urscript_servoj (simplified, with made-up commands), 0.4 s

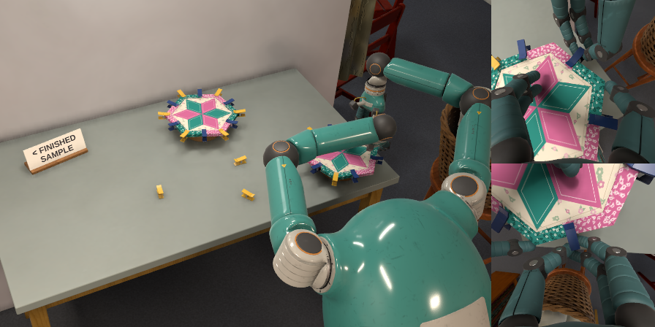R joints 123 77 -84 86 110 -95 33, 550 -289 872, -14 6 -99, 99 6 -14, 0, tips 0 -7 145, 12 11 147, -12 -1 144. L joints 126 11 -70 85 53 -86 154, 507 -240 881, 57 -26 -78, -55 -82 -13, 98, tips 0 58 146, 12 -57 147, -12 -57 147. Torso joints 322. Base. Camera -693 833 2182, 65 -36 -67, -45 -89 5
right: servoj([2.1465, 1.3406, -1.4575, 1.4939, 1.9219, -1.6560, 0.5782])
right: rq_move(255)
right: set_thumb([0.000, -0.007, 0.145])
right: set_index([0.012, 0.011, 0.147])
right: set_middle([-0.012, -0.001, 0.144])
left: servoj([2.1913, 0.1939, -1.2207, 1.4805, 0.9324, -1.4936, 2.6895])
left: rq_move(57)
left: set_thumb([0.000, 0.058, 0.146])
left: set_index([0.012, -0.057, 0.147])
left: set_middle([-0.012, -0.057, 0.147])
set_torso([0.322])
set_base([0.000, 0.000, 0.0000])

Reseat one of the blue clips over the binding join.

right: servoj([2.1395, 1.4067, -1.4374, 1.6147, 1.8731, -1.5702, 0.6197])
right: set_thumb([0.000, 0.000, 0.142])
right: set_index([0.012, -0.005, 0.140])
right: set_middle([-0.012, -0.002, 0.143])
left: servoj([2.1588, 0.2091, -1.2187, 1.4861, 0.9322, -1.4584, 2.6941])
left: rq_move(61)
left: set_index([0.012, -0.057, 0.146])
left: set_middle([-0.012, -0.052, 0.148])
